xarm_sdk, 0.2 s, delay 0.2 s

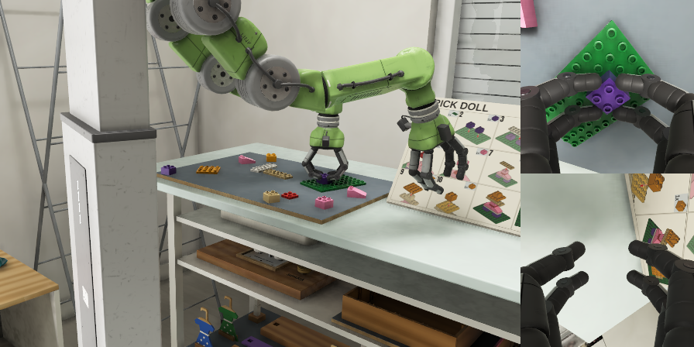R 523 -277 122, 39 -7 -92, 92 -4 40, 44, tips 18 -30 147, 18 30 146, -18 30 146, -18 -30 146. L 505 111 31, 0 1 -100, -75 66 1, 12, tips 19 15 130, 18 -13 131, -18 -13 131, -18 14 131. Base. Camera -381 -1041 416, 49 83 -25, 86 -50 2
right.set_servo_cartesian([523.2, -276.8, 122.2, 156.5, 2.7, 86.2])
right.set_gripper_position(296)
right.move_thumb(18.4, -29.9, 146.5)
right.move_index(18.4, 30.0, 146.3)
right.move_middle(-18.4, 30.0, 146.3)
right.move_ring(-18.4, -29.9, 146.3)
left.set_servo_cartesian([505.2, 111.1, 31.2, 179.5, 0.2, -131.2])
left.set_gripper_position(79)
left.move_thumb(18.8, 14.6, 130.2)
left.move_index(18.4, -13.2, 130.6)
left.move_middle(-18.4, -12.5, 130.6)
left.move_ring(-18.4, 13.9, 131.1)
base.move(0.0, 0.0, 0.0)

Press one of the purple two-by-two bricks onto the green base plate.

right.set_servo_cartesian([523.4, -276.8, 122.1, 156.5, 2.7, 86.2])
right.set_gripper_position(297)
right.move_index(18.4, 30.3, 146.3)
right.move_middle(-18.4, 30.3, 146.3)
right.move_ring(-18.4, -30.3, 146.3)
left.set_servo_cartesian([503.0, 111.9, 30.0, 179.5, 0.2, -131.2])
left.set_gripper_position(0)
left.move_thumb(18.5, 6.8, 125.3)
left.move_index(18.4, 0.9, 122.6)
left.move_middle(-18.4, 1.2, 122.6)
left.move_ring(-18.4, -1.2, 122.1)
